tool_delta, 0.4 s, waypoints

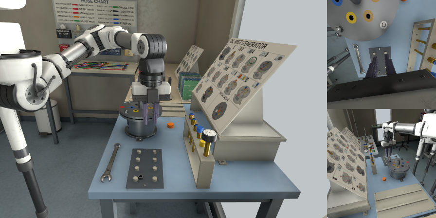R -28 271 527, 0 100 0, 98 0 20, 20. Camera 1237, 2 40 92, 100 -5 0

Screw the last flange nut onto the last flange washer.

R433476520500500407500
